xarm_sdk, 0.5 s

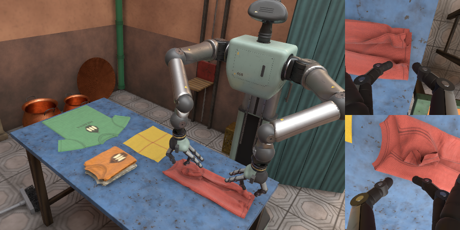R 586 -74 899, -10 3 -99, -44 89 7, 37, tips 0 -28 145, 23 103 129, 0 26 146, -23 102 129. L 516 256 888, -14 -8 -99, -9 99 -7, 37, tips 0 28 145, 23 -102 129, 0 -26 146, -23 -103 129. Base. Camera 1434 511 1716, -70 -53 -48, -63 77 6
right.set_servo_cartesian([585.8, -73.7, 899.5, 176.0, -4.5, -153.4])
right.set_gripper_position(246)
right.move_thumb(0.0, -27.8, 144.8)
right.move_index(23.0, 102.6, 129.2)
right.move_middle(0.0, 26.4, 146.5)
right.move_ring(-23.0, 102.4, 128.9)
left.set_servo_cartesian([515.5, 256.1, 887.6, -176.0, -8.3, -175.2])
left.set_gripper_position(248)
left.move_thumb(0.0, 28.1, 144.8)
left.move_index(23.0, -102.3, 129.0)
left.move_middle(0.0, -26.4, 146.4)
left.move_ring(-23.0, -102.7, 129.2)
base.move(0.0, 0.0, 0.0)

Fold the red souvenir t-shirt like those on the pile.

right.set_servo_cartesian([585.6, -74.0, 899.5, 175.9, -4.5, -153.4])
right.set_gripper_position(250)
right.move_thumb(0.0, -28.7, 144.3)
right.move_index(23.0, 102.5, 129.5)
right.move_middle(0.0, 26.7, 146.5)
right.move_ring(-23.0, 102.2, 129.1)
left.set_servo_cartesian([515.2, 255.9, 887.5, -176.0, -8.3, -175.2])
left.set_gripper_position(850)
left.move_thumb(0.0, 73.4, 145.3)
left.move_index(23.0, -74.5, 146.0)
left.move_middle(0.0, -73.8, 146.5)
left.move_ring(-23.0, -73.6, 146.5)
base.move(0.0, -0.1, 0.0)
